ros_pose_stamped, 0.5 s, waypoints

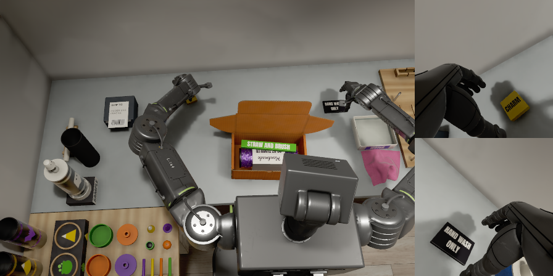R 610 -318 881, 0 0 -100, 100 1 0, 76, tips 13 -6 104, 18 81 107, 3 85 105, -10 85 102, -23 85 88. L 675 288 883, 0 0 -100, -94 -33 0, 68, tips 12 1 105, 17 -79 105, 3 -79 106, -10 -80 102, -23 -79 90. Base. Camera -104 163 2113, 42 4 -91, -2 -100 -5
right_pose: {position: {x: 0.6104, y: -0.3176, z: 0.8808}, orientation: {x: 0.705, y: 0.710, z: 0.003, w: 0.000}}
right_gripper: {position: 0.0762}
right_thumb: {thumb_x: 0.0127, thumb_y: -0.0059, thumb_z: 0.1042}
right_index: {index_x: 0.0177, index_y: 0.0809, index_z: 0.1067}
right_middle: {middle_x: 0.0034, middle_y: 0.0849, middle_z: 0.1055}
right_ring: {ring_x: -0.0101, ring_y: 0.0850, ring_z: 0.1019}
right_little: {little_x: -0.0232, little_y: 0.0846, little_z: 0.0876}
left_pose: {position: {x: 0.6749, y: 0.2876, z: 0.8832}, orientation: {x: -0.816, y: 0.578, z: 0.000, w: 0.002}}
left_gripper: {position: 0.0676}
left_thumb: {thumb_x: 0.0123, thumb_y: 0.0011, thumb_z: 0.1048}
left_index: {index_x: 0.0173, index_y: -0.0789, index_z: 0.1053}
left_middle: {middle_x: 0.0035, middle_y: -0.0793, middle_z: 0.1056}
left_ring: {ring_x: -0.0105, ring_y: -0.0798, ring_z: 0.1020}
left_little: {little_x: -0.0226, little_y: -0.0788, little_z: 0.0902}
base: {forward: 0.0000, left: 0.0000, turn_left: 0.000}

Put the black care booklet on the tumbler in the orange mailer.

right_pose: {position: {x: 0.6143, y: -0.3176, z: 0.8788}, orientation: {x: 0.705, y: 0.710, z: 0.001, w: -0.001}}
right_gripper: {position: 0.0763}
right_index: {index_x: 0.0180, index_y: 0.0848, index_z: 0.1059}
right_middle: {middle_x: 0.0031, middle_y: 0.0847, middle_z: 0.1050}
right_ring: {ring_x: -0.0102, ring_y: 0.0848, ring_z: 0.1019}
right_little: {little_x: -0.0231, little_y: 0.0847, little_z: 0.0871}
left_pose: {position: {x: 0.6789, y: 0.2875, z: 0.8792}, orientation: {x: -0.815, y: 0.580, z: 0.001, w: 0.001}}
left_gripper: {position: 0.0668}
left_thumb: {thumb_x: 0.0125, thumb_y: 0.0003, thumb_z: 0.1046}
left_index: {index_x: 0.0173, index_y: -0.0791, index_z: 0.1052}
left_middle: {middle_x: 0.0035, middle_y: -0.0795, middle_z: 0.1056}
left_ring: {ring_x: -0.0104, ring_y: -0.0797, ring_z: 0.1018}
left_little: {little_x: -0.0231, little_y: -0.0811, little_z: 0.0892}
